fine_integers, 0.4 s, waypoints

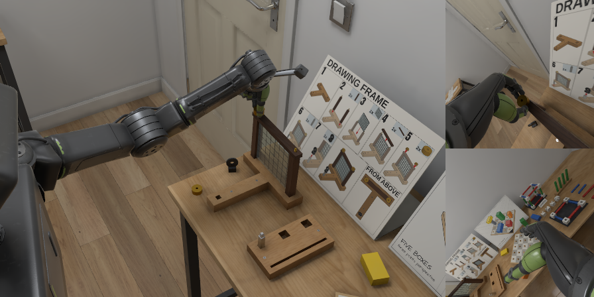R 470 -268 348, 46 81 -37, 78 -57 -27, 96, tips 15 -12 123, 21 106 124, 4 106 125, -13 107 122, -28 104 102. L 639 460 201, 1 -1 -100, -30 -95 1, 23, tips 15 -28 124, 23 -67 125, 6 -66 125, -10 -40 64, -21 -39 58. Base. Camera 199 -535 1052, 24 70 -68, 94 -33 -1
47049,-26836,34843,-19882,-7957,-11419,9600,1494,-1204,12306,2112,10565,12424,395,10633,12532,-1255,10668,12163,-2815,10436,10223,63888,46025,20114,30979,-4772,137,2310,1542,-2817,12380,2312,-6684,12484,626,-6570,12480,-997,-4005,6431,-2132,-3913,5800,0,0,0

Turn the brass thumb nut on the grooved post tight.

46988,-26710,34887,-19883,-7976,-11434,9600,1492,-1200,12307,2113,10562,12425,393,10631,12533,-1256,10666,12164,-2815,10434,10224,63765,46279,20114,26157,-17232,28,810,1671,-4205,12018,2257,-6101,12321,625,-5943,12247,-992,-4001,6024,-2032,-4013,5500,-25,37,1
